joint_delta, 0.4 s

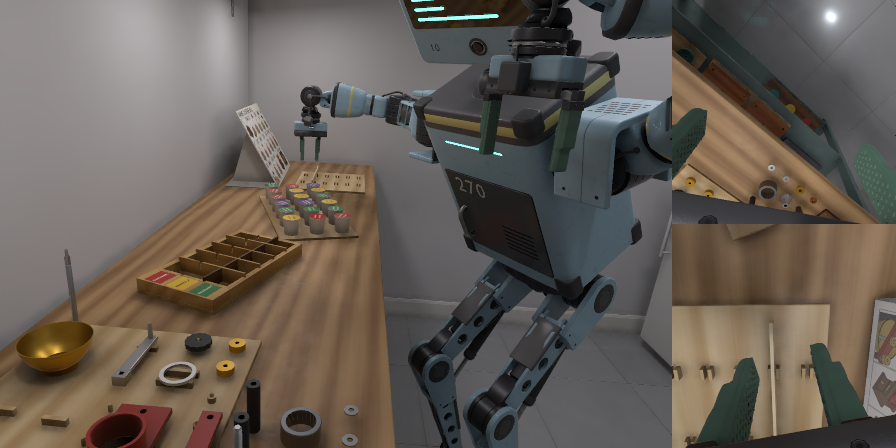R joints 119 114 -82 81 -90 95 -106, 209 -761 120, 0 -1 -100, 96 -29 0, 40. L joints 18 127 42 114 132 -94 44, 385 311 327, 0 0 -100, 0 100 0, 110. Torso joints 339. Base. Camera 887 750 421, -44 -84 -31, -89 45 5

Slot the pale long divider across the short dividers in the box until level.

R487449522240478505375500 B500500500
